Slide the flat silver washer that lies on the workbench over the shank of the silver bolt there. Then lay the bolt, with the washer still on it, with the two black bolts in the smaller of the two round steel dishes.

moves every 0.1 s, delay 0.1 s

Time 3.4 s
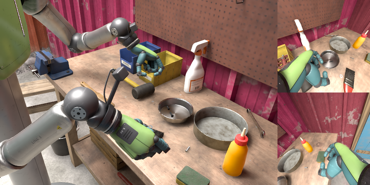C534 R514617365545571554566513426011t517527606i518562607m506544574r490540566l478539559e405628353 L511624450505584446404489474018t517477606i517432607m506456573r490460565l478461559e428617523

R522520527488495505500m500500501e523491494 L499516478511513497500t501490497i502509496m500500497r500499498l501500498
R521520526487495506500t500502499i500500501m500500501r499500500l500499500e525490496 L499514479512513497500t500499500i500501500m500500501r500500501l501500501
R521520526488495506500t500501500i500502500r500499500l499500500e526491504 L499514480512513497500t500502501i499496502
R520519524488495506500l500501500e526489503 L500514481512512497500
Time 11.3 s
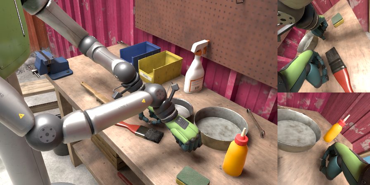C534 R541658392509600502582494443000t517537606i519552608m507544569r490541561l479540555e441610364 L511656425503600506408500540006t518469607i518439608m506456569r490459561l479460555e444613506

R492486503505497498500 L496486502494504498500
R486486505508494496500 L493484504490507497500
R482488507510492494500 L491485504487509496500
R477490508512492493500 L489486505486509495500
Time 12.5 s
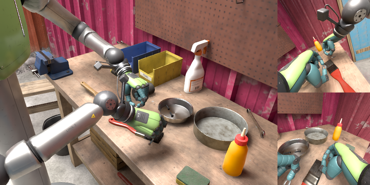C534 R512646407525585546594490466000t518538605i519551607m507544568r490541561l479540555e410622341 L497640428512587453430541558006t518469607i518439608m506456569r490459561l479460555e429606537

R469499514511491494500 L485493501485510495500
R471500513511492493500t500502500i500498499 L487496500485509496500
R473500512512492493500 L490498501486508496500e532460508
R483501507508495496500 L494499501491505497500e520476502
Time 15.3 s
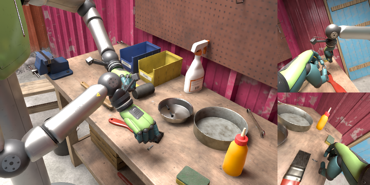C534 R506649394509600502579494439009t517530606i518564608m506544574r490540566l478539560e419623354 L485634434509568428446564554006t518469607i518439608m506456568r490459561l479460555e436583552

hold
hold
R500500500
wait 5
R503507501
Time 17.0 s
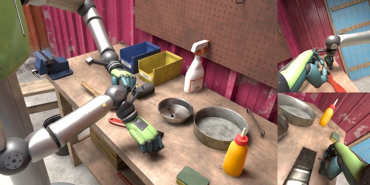C534 R509662395509600501578494437009t517530606i518564608m506544574r490540566l478539560e419624357 L485634434509568428446564554006t518469607i518439608m506456568r490459561l479460555e436583552

R500505500
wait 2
Rt500502500i500497500
Rt501505500i501495500
hold
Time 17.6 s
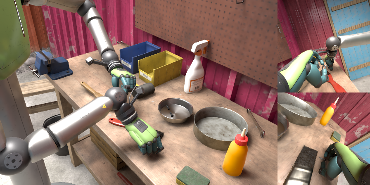C534 R509663395509600502578494437008t517531606i518563608m506544574r490540566l478539560e418624357 L485634434509568428446564554006t518469607i518439608m506456568r490459561l479460555e436583552

Ri500495500
Rt500501501i500495500
Rt500501501i501495500
Rt500502501i501495500
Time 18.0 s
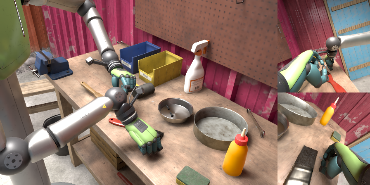C534 R509664395509600502578494437000t518536606i518557608m506544574r490540566l478539560e418624357 L485634434509568428446564554006t518469607i518439608m506456569r490459561l479460555e436583552

Ri501495500
Rt500503501
Rt500500499i500499498
Ri500499498m500500498r500501498l501500498
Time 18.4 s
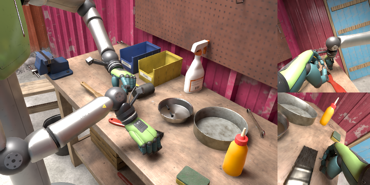C534 R509663395509600502578494437000t518537607i519553609m506544574r490540566l478539560e418624357 L485634434509568428446564554006t518469607i518439608m506456569r490459561l479460555e436583552

Rt500500499m500500497r500500497
Rt500502499i500497499m500500497r500500497l501500497
Rm500500497r500500497
Rt500502500i500498500r500501498l500501498
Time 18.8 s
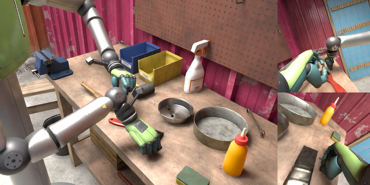C534 R509664395509600502578494437000t518536605i519552607m506544571r490540563l479539557e418624357 L485634434509568428446564554006t518469607i518439608m506456569r490459561l479460555e436583552

Rm500500498
R500499500r500501499
R500498500
R500498500
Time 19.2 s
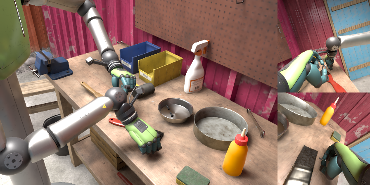C534 R509663395508600501578494437000t518536606i519552608m506544568r490541561l479540555e418624357 L485634434509568428446564554006t518469607i518439608m506456568r490459561l479460555e436583552

R500496500
R500494500
R500492500
R500490500
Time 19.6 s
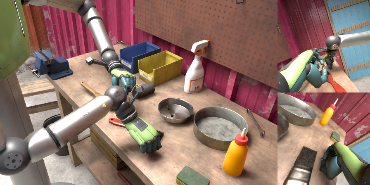C534 R509662395509600501578494438000t517536606i519552608m506544568r490541561l479540555e419624357 L485634434509568428446564554006t518469607i518439608m506456569r490459561l479460555e436583552

R500490500
R500492500
R500496500
hold
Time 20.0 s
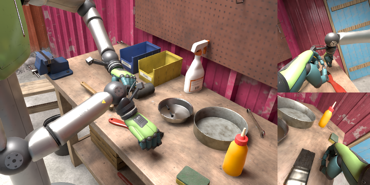C534 R509658395509600502578494438000t517536606i519552608m506544568r490541561l479540555e419623356 L485634434509568428446564554006t518469607i518439608m506456568r490459561l479460555e436583552

hold
R498493501502498498500 L500501499
R496487502505495496500 L502501497
R494487504508493494500e488501482 L503501494499501499500
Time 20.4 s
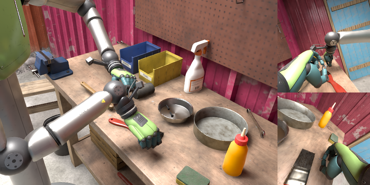C534 R508656395510599503579494438000t517536606i519552608m506544568r490541561l479540555e419623356 L485634434509568428446564554006t518469607i518439608m506456569r490459561l479460555e436583552

R492490506511492492500 L504502493
R490491508512491492500 L503503493498502499500
R488491510512490492500 L503503493498502499500
R488493512511490491500 L504503493498502499500
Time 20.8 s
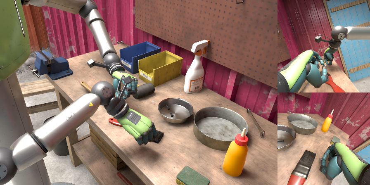C534 R505651399519596519585494447000t517536606i519552608m506544568r490541561l479540555e412624348 L486635431508567426447566554006t518469607i518439608m506456569r490459561l479460555e439584549

R487494513511490491500 L503503493498502499500
R486495513512490492500 L503503494498502499500
R486496513512490492500 L502502494498502499500
R486497514512490491500 L503502495498502499500
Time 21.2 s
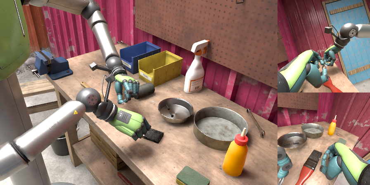C534 R500648405527588538591490459000t517536606i519552608m506544568r490541561l479540555e402625341 L487636428507564424450568553006t518469607i518439608m506456569r490459561l479460555e442585546

R487498514512490491500 L502503495498502500500
R488499512512490492500 L502503495498502499500
R488499511512491492500 L501503495498502499500
R490500509510492493500 L502503496
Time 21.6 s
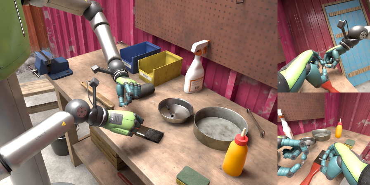C534 R495646412530576557594484471000t517536606i519552608m506544568r490541561l479540555e393624335 L488637425505562422453571553006t518469607i518439608m506456568r490459561l479460555e445585543

R493500507507493494500t500503499i500498499 L501502497499501499500
R495500505505495496500 L501502498
R495500505504497498500 L501502498
R497500504 L500501498
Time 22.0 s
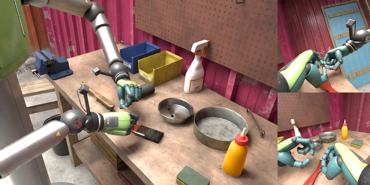C534 R491646415530566569595479478000t517537606i519552608m506544568r490541561l479540555e389623333 L489638424505561421455572552006t518469607i518439608m506456568r490459561l479460555e447586541

R498500503 L500501498
hold
R500500500
hold
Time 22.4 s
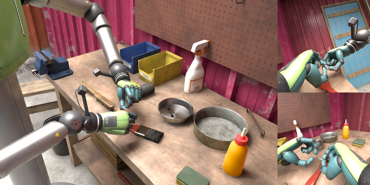C534 R490646417530564571595478479000t517537606i519552608m506544568r490541561l479540555e388624333 L489639423505561421454572552006t518469607i518439608m506456568r490459561l479460555e447586541

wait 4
L499502498497498498500
L498503496496495496500
L498503496496495497500
L499503497497497498500
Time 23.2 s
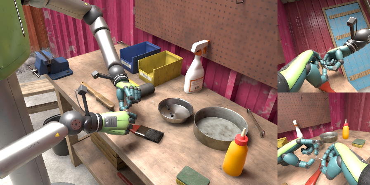C534 R490646417530564570595478479000t517537606i519552608m506544568r490541561l479540555e388624333 L489639422509558419455575548006t518469607i518439608m506456568r490459561l479460555e444590540

L500503497
L501503496500499499500
L501503496
L500503496
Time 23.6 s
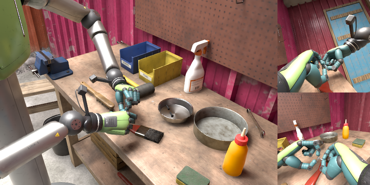C534 R490646417530564570595478479000t517537606i519552608m506544568r490541561l479540555e388624333 L489640421513555418455577545006t518469607i518439608m506456568r490459561l479460555e442594539

L501502496
L501502496
L501502497
L500502498
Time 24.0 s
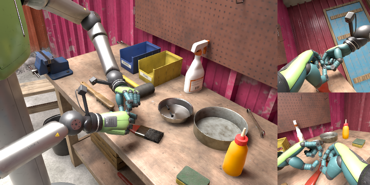C534 R490646417530564570595478479000t517537606i519552608m506544568r490541561l479540555e388624333 L489641419513555418455577545006t518469607i518439608m506456568r490459561l479460555e443595537

hold
hold
hold
Lt499499499i500502499
Lt499500500i500501500
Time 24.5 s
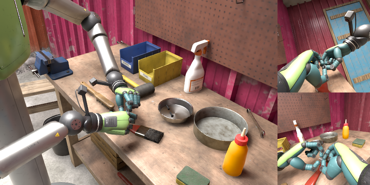C534 R490646417530564570595478479000t517537606i519552608m506544568r490541561l479540555e388624333 L489642418513555418455577545006t518469607i518439608m506456568r490459561l479460555e443596537

Lt500501500i500499500
Lt501502500i500498500
Lt501503500i500497500
Lt500502500i499497500m500500503r500500502l500500502
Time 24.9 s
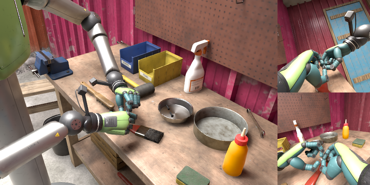C534 R490646417530564570595478479000t517537606i519552608m506544568r490541561l479540555e388624333 L489642418513556418455577545008t518470607i518438608m506456569r490459561l479460555e443596537

Lm500500504l500501503
Lm500500504
L500499501r500500502l500501502
L499497504m500500502
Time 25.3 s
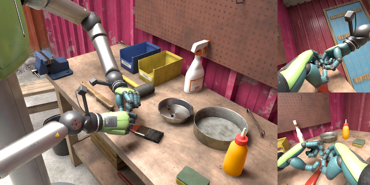C534 R490646417530564570595478479000t517537606i519552608m506544568r490541561l479540555e388624333 L489642419513556418455577545011t518472607i517435608m506457573r490459563l478461558e443596537

R506499503 L498494509r500500502l501500501
R516498509500501500500 L496491515l501500501
R527496515498503501500t501503498e527505518 L491488525r500501502
R537494520496505502500 L484485536
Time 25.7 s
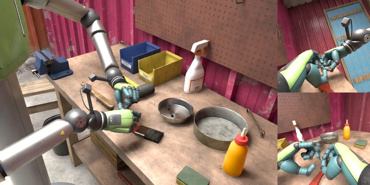C534 R495645419531564570595479478000t517537606i519552608m506544568r490541561l479540555e391625335 L488639424513556418455577545011t518472607i517435608m506457574r490459565l479461559e441593540

R544494523495508503500 L478484543
R545494525494510504500 L474485544e478468533
R544494525493512505500 L473487543
R544496524492513505500e539495554 L473489543
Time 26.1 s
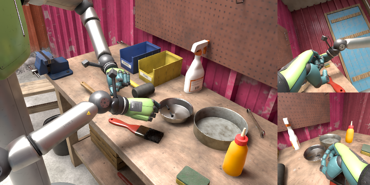C534 R514643429535571561593482468000t518537606i519552608m506544568r490541561l479540555e407627352 L478632442514556418455577545011t518472607i517435608m506457574r491460566l479461559e432582555

R542498524492514506500e540489552 L473491539
R539500523492514506500e542481546 L478493531
R533502520491514506500e543475536 L484495523
R529504517491515506500e542470531 L489497516
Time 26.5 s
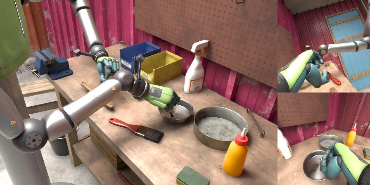C534 R532644439538581544586485452000t518537606i519552608m506544568r490541561l479540555e425622374 L467628458514556418455577545011t518472607i517435608m506457574r491460566l479461559e421569565

R522505513492514505500e536470527 L494498509
R515506509493511504500e527474522 L498499503
R510507506495507503500e518480517
R507509504498504502500e511487511
